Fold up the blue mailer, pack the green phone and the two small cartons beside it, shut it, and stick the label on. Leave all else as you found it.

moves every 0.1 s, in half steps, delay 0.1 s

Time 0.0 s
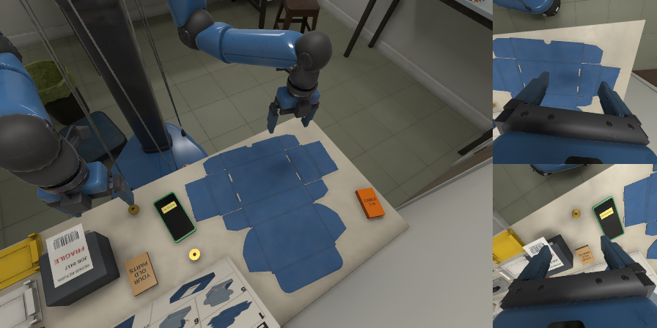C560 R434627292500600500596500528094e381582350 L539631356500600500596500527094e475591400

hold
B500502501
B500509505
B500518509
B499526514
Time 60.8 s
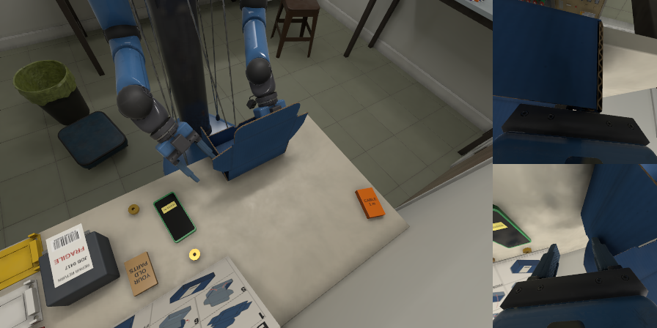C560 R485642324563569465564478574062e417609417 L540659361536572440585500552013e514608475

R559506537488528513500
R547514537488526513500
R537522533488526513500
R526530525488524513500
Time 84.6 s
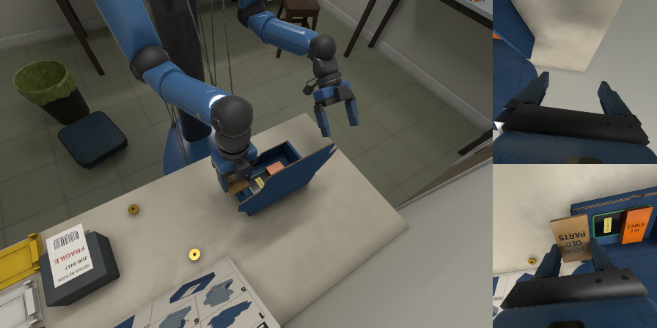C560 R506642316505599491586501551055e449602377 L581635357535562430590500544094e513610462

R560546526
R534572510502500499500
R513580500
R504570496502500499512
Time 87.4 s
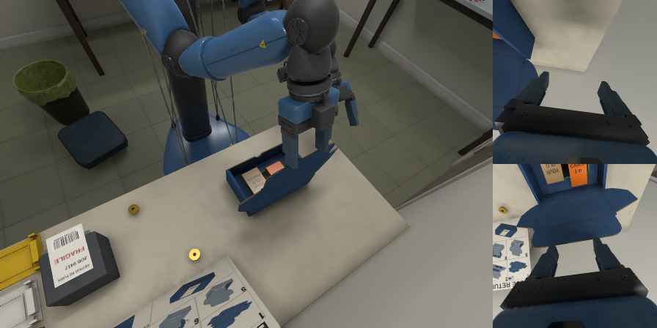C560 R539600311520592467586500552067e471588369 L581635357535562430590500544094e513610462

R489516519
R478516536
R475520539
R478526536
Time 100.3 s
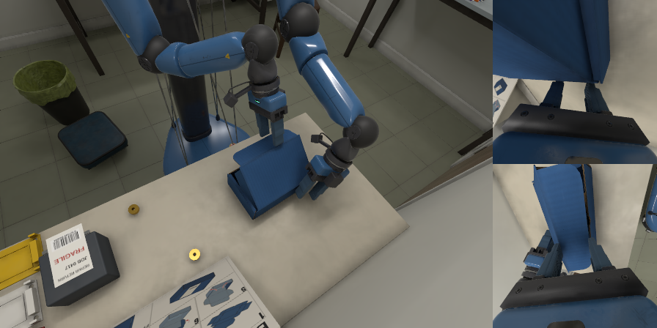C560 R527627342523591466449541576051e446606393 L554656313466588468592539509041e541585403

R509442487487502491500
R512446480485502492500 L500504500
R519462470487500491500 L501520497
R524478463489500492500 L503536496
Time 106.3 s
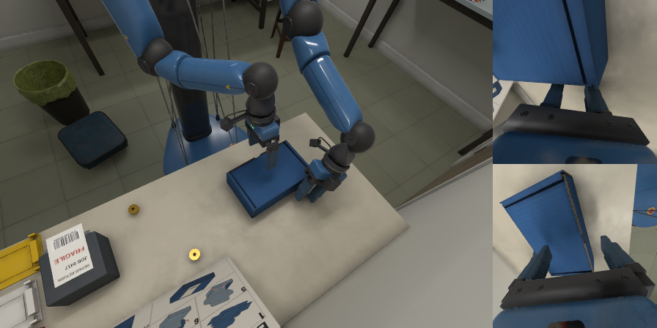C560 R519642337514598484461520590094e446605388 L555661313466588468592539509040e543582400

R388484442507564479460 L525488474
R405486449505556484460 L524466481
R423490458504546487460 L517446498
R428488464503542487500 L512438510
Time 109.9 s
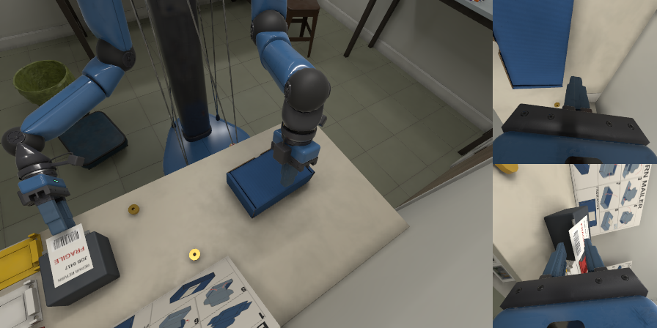C560 R406646281548537421519407468036e418609395 L535629310502594467555471422000e522592406

hold
R501500502500500500464
hold
R500500500
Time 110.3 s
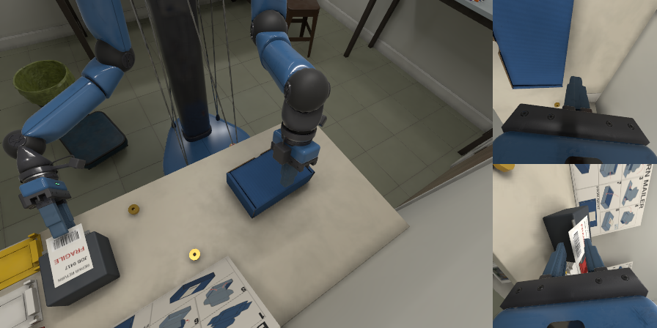C560 R407646280548537421519407468036e418609395 L535629310502594467555471422000e522592406

hold
hold
hold
hold
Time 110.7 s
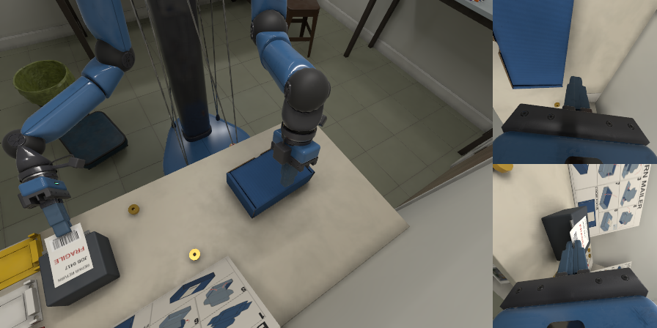C560 R407645280549536420519407469002e418609395 L535628310502594467555471422000e522592406

R500506500
R502496499
R503482496
R504464494 L500498500
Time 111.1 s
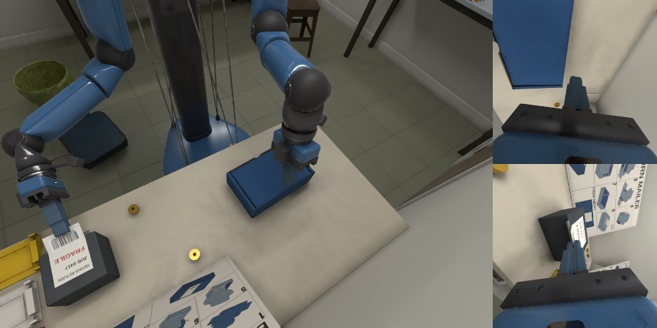C560 R407644280549536420518407469000e418609395 L535629310502594467555471422000e522593406

R506448490501500502500
R506440490
R504434491504500503500
R504434491506500504500
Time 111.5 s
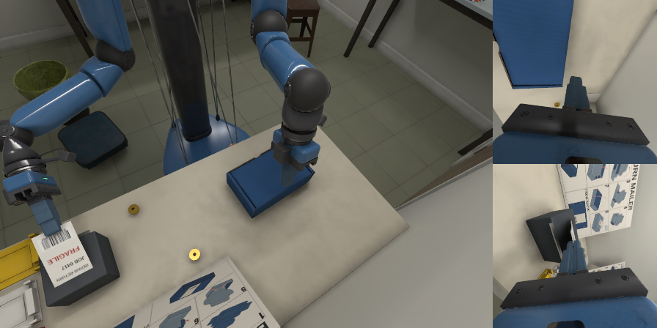C560 R408634278548537421520407468000e418609395 L535628310502594467555471422000e522592406

R504456494
R502482499
hold
hold
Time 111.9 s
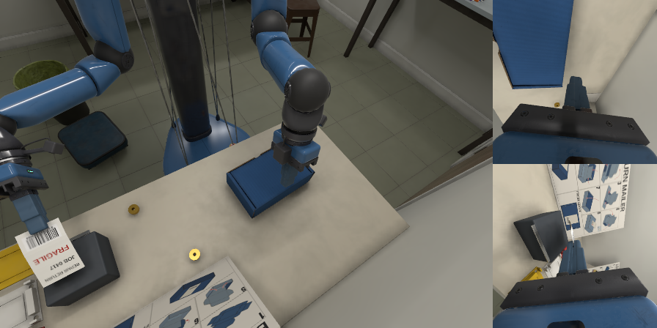C560 R409624277547541422521409465000e418609394 L535629310502594467555471422000e523592406

hold
hold
R547498508505498502500
R595496515510498506500
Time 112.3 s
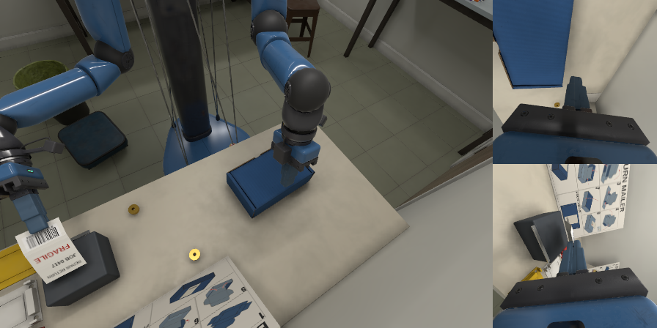C560 R409624277548540422521409466000e418609394 L535629310502594467555471422000e522592406

R613494519511498508500
R612492522510496506500
R611492520510496506500
R609494521510496506500
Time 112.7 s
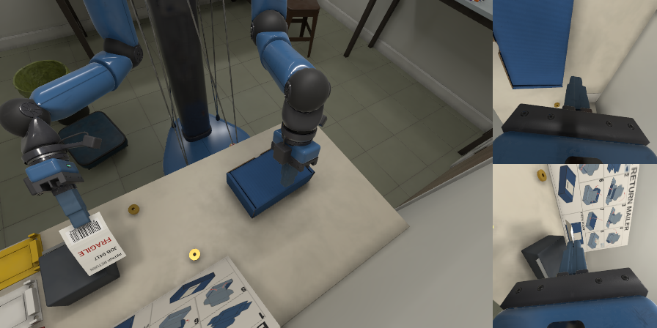C560 R428623280547548426526412459000e422610401 L535629310502594467555471422000e522592406

R606496525509496504500
R605498530506498504500
R602502538503498501500
R598502545
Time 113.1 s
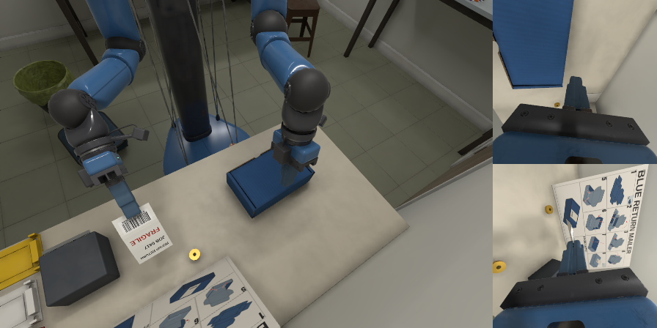C560 R455622287546556431531417454000e422610405 L535629309503594467555471422000e522592406

R596506553499498498500
R594508558496498497500
R591512562493498495500
R590512564493498495500
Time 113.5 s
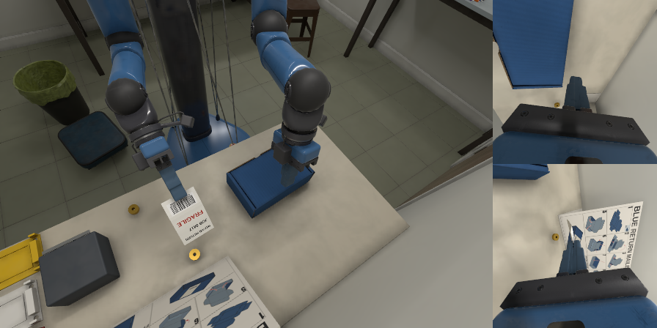C560 R477624298547555430531416455000e420610411 L535629310502594467555471422000e523592406

R589512565493500495500
R590512564493500495500
R591514566492498493500
R590516564492498493500
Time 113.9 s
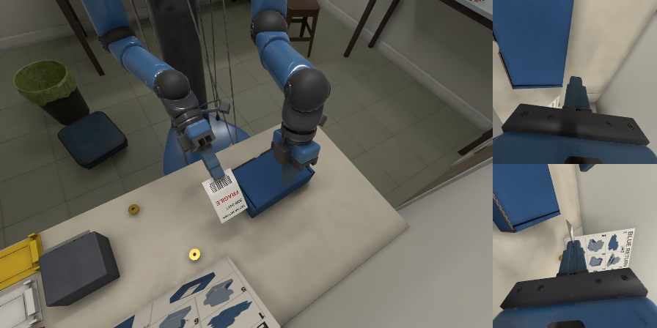C560 R497627312548549427528413460000e414609412 L535628310503594467555471422000e522592406

R587520562492500493500
R580520556491500491500
R561518545492498493500
R543514532494498496500
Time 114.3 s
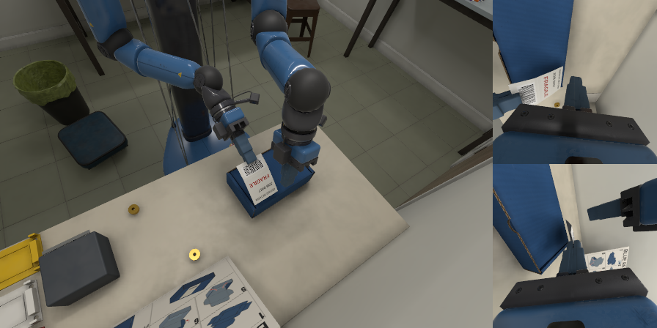C560 R516631326551541424523409466000e415609407 L535629310503594467555471422000e522592406

R521518519496500497500
R504524507 L498502501502500499500
R493528508 L495518507507500501500
R490530512 L492534511513500503500
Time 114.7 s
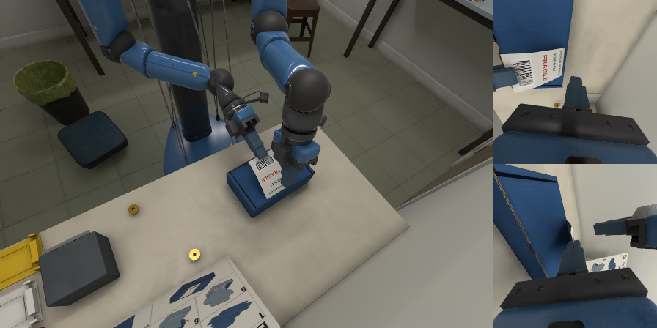C560 R521635330552537423521407470000e417610406 L535629310503595468555472422000e522592406

R490532512 L491542513514500502500
R492534511 L492542515514500502500
R494530510 L492542515515500504500
R496524506 L491538513514500502500
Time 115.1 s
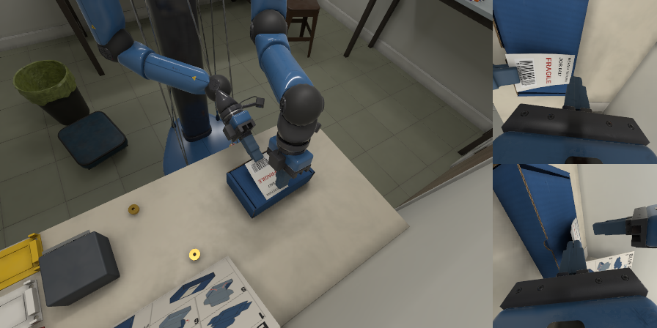C560 R520642333552537423521407469000e415610406 L533637313501597478555481419000e522591404

R499514503 L495522507
L499506503503500501500
hold
hold
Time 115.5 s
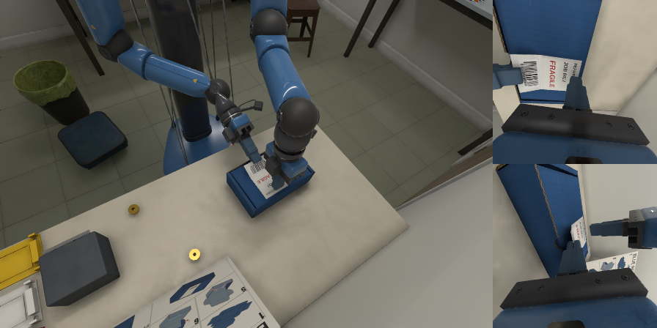C560 R519646334552537423521407469000e415609406 L532643314500599484556487418000e522590403

hold
hold
L498514501504498500500
L498530501509498500500
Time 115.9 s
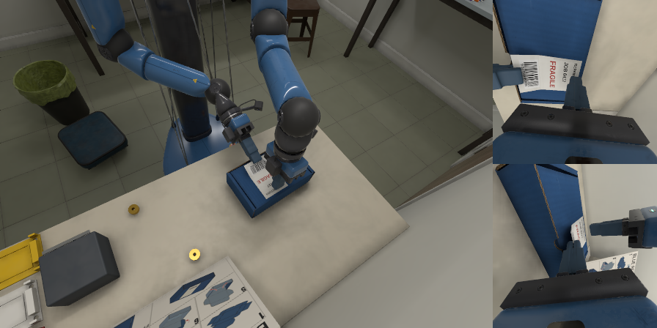C560 R519645334552537423521407469000e415609406 L532643314500599485556487418000e522590403

L500528500509500500500
R500498500500500500514 L502520499507500501500
R500494500 L500512500
R500490500
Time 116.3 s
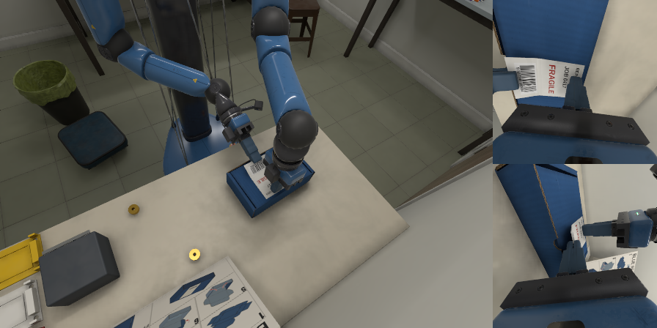C560 R519645334552537423521407469000e415609406 L532648314500600491556493418000e522587399

hold
R498498501
R489498514
R479498530499500503500
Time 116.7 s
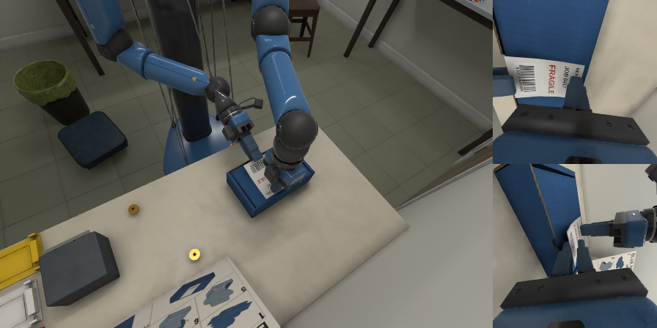C560 R519644334552537423521407469014e414609406 L532648314500600491556493418000e522587399

R473510540491494509500
R472526539484490517500
R485542523480488523500
R496552506479488524500
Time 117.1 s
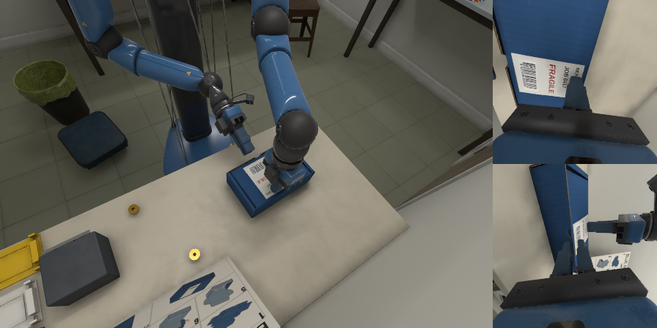C560 R513647343553535423531407478014e407608408 L532648314500600491556493418000e522587399

R506544490482490522500
R512530483487492518500 L499508503
R509514487494496510500 L492508511
L485510523
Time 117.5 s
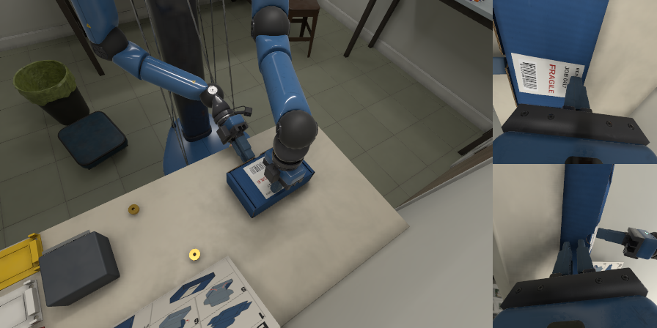C560 R514656341553534422546411493014e410609407 L532648314500600491556492418000e522587399

R500500500 L475510539
L467510550
L463510552
R502498499 L465510551
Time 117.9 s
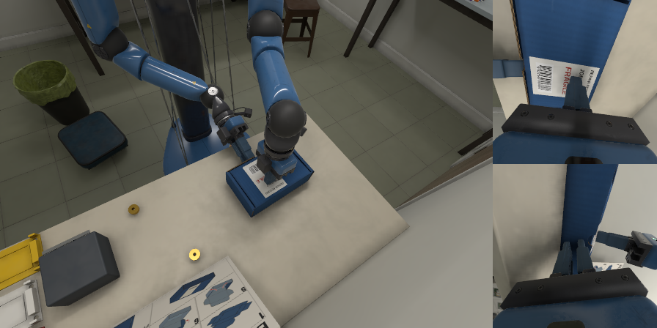C560 R514656341553534422546411493014e411609407 L527648322500599490556491418000e520593406

L466510548
L468510547
L472510543
L476510537
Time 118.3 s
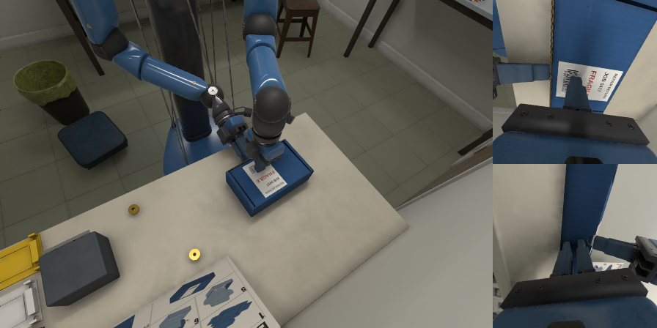C560 R514656341553534422546411492014e411609407 L520649331501599489556491418000e517599416

L483510524
hold
hold
hold
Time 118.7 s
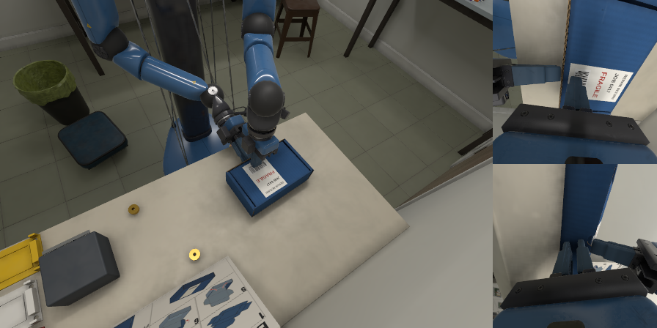C560 R514656341553534422546411492014e411609407 L518649334501599490556491418000e516601419

R474488502501496506500 L506472508501498502500
R445476501502492513500 L517438512496496502500
R434474489505490518500 L531434518487490500500
R438474475504488521500 L540452531479484499500
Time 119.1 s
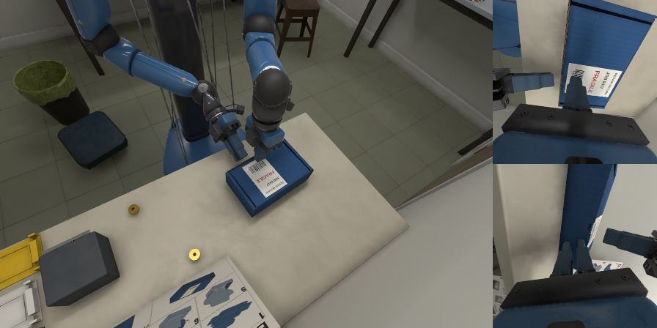C560 R506653341553539425552415493014e404608409 L521641335500599487558489419000e517601420

R444474468504488521540 L545462536476480501540
R448474468504488521540 L547468535476480501540
R453476468504488521540 L548470534475480499540
R449478465504488521540 L549470536475478499540
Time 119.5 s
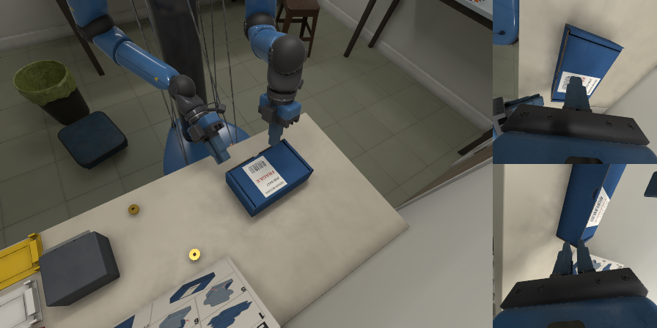C560 R494647334553549431565424496014e399605419 L531632343503595470569476432000e518606432

R444476465504486521540 L550468537474478497540
R459480476502490517540 L537476529479484499540
R485490492499494507540 L515488512491494500540
R497500499501498502540 L503498501499498498540
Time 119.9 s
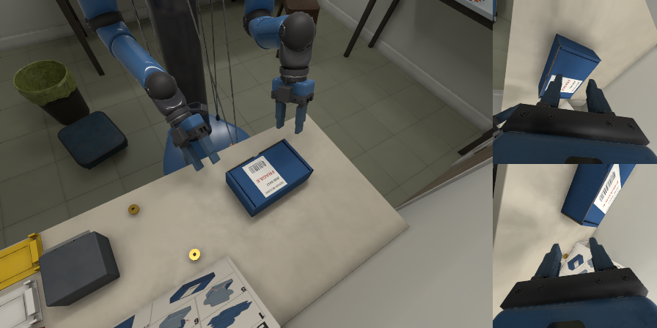C560 R485642328552557436574433500054e403605426 L540627350509589455577466447054e518609446

L499502498502500499533
L499502498500500500500
hold
hold
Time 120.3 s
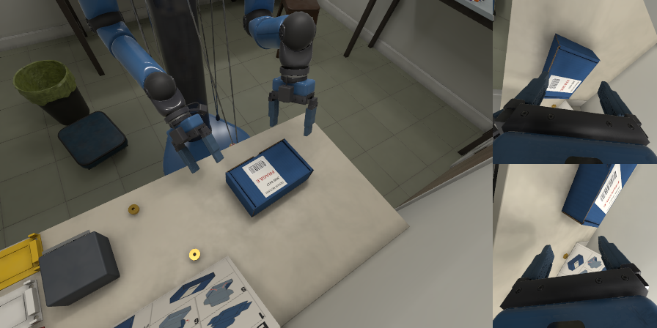C560 R484643327552558437574433500092e404605427 L540627350509589455577465447094e518609446

hold
hold
hold
hold
hold
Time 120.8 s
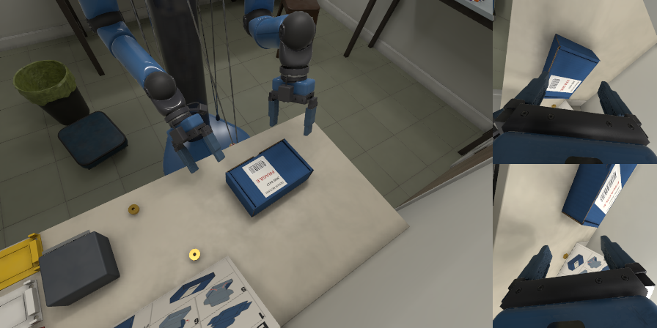C560 R484643328552558437574433500094e404605427 L540627350509589455577465447094e518609446

L500500500
hold
hold
hold
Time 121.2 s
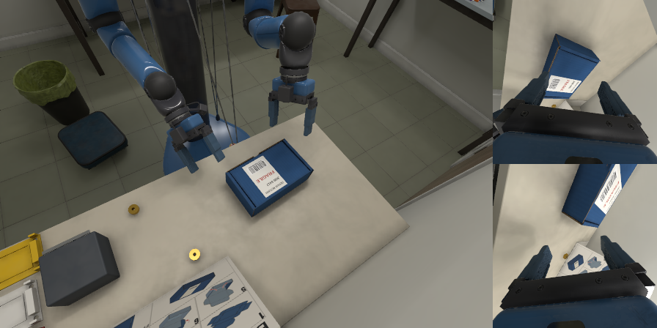C560 R484643328552558437574433500094e404605427 L540627350509589455577465447094e518609446

hold
hold
hold
hold
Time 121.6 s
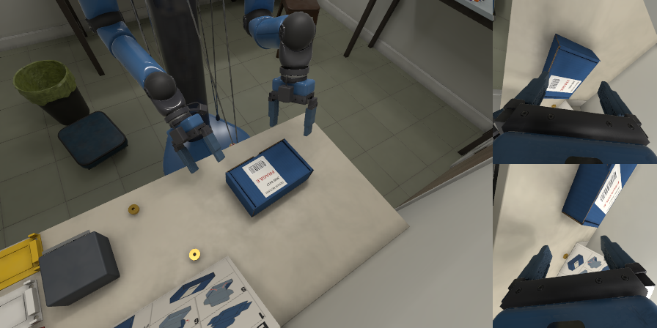C560 R484643328552558437574433500094e404605427 L540627350509589455577465447094e518609446

done
